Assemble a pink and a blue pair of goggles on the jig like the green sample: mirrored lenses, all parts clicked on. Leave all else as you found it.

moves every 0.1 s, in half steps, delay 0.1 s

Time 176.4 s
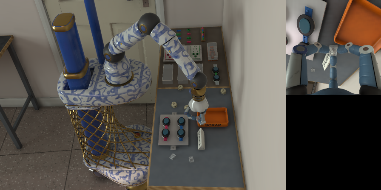C541 R533801536501600500596500474020t500481633i516509633m485508633e486685576

R426500423498518501500
R433504431498518501500
R443510443498516501500
R458512457500514500500
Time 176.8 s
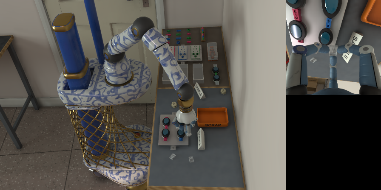C541 R516802519500600500591500460020t500481633i516509633m485508633e478685567

R474510472500510500500
R487506487500506500500
hold
hold
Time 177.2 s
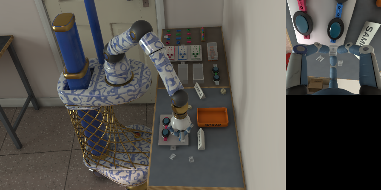C541 R512804515500600500589500455020t500481633i516509633m485508633e477686565

hold
R500506500498502501500
R500512500500506500500
R498516501500508500500
R497518499500508500500
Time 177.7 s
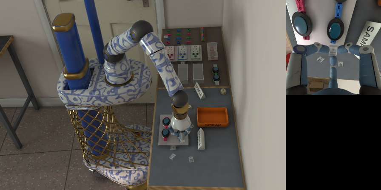C541 R512805515500600500588500452020t500481633i516509633m485508633e478687564

R500518500
R500516500500502500500
R500512500
R500508500
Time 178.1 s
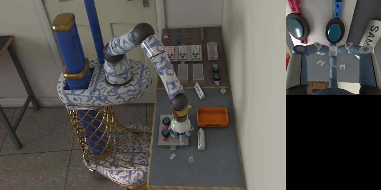C541 R512809516500600500586500450020t500481633i516509633m485508633e479689563

R500508500
R500508500
R500508500
R500508500
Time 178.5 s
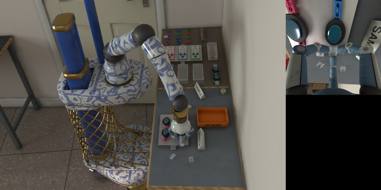C541 R512811516500600500586500450020t500481633i516509633m485508633e479690562

R500506500
Rm501498499
R500504500
Rt500504498i496495497m502498498
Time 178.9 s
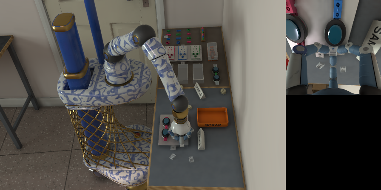C541 R512812516500600500586500450019t500481632i515509633m485507632e479691562

Rt500505498
Rt500504498m502498499
Rt500503499i497497499m501499500
Rt500501500i499499500
Rt500499500i501500500m499500500
Rt500498500i501501500m499501500
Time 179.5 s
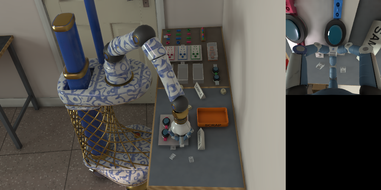C541 R512812515500600500586500450019t500481632i515509633m486507632e479691562

Rt500498500i502501500m498501500
Rt500498500m498501500
hold
Ri501501500m498502500
R500498500
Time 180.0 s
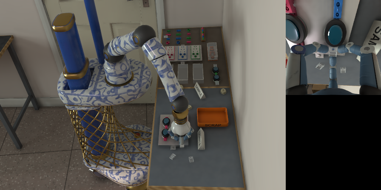C541 R512812516500600500586500450025t500478632i518510633m483509632e480691562

R500490500
R500484500i501500500
R500484500
R500490500t500503501i497498500m502499501
